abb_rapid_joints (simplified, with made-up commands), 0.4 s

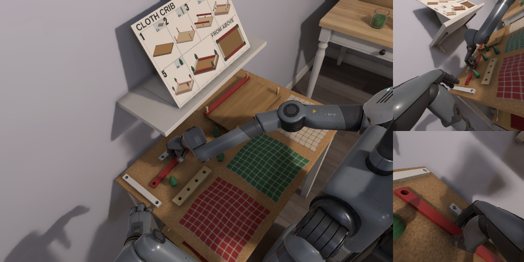R joints 89 -4 -92 41 63 -56 71, 684 190 16, -2 0 -100, 99 10 -2, 19, tips 17 31 123, 25 66 124, 6 66 124, -13 40 59. L joints 8 43 41 106 80 -99 -36, 483 487 147, 21 -16 -97, -77 58 -26, 96, tips 17 13 122, 29 -106 123, 6 -107 125, -18 -107 121. Torso joints 555. Base. Camera 65 584 1058, 49 -41 -77, -72 -69 -9
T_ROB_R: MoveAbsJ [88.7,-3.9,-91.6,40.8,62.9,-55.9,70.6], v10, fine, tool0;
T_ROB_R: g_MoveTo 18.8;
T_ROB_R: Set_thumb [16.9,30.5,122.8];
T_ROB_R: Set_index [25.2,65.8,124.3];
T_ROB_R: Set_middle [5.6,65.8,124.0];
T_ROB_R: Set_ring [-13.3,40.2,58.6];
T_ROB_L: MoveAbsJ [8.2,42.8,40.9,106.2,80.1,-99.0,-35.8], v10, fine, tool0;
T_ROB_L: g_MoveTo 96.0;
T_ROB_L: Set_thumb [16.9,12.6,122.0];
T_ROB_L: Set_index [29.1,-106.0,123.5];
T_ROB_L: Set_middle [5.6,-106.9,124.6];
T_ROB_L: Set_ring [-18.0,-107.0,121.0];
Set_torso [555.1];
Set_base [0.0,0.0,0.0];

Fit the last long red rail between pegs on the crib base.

T_ROB_R: MoveAbsJ [89.8,-3.0,-93.1,42.4,64.5,-55.7,71.5], v20, fine, tool0;
T_ROB_R: g_MoveTo 3.8;
T_ROB_R: Set_thumb [18.7,47.1,117.3];
T_ROB_R: Set_index [24.5,57.7,122.2];
T_ROB_R: Set_middle [5.6,56.9,120.9];
T_ROB_R: Set_ring [-13.3,41.3,57.3];
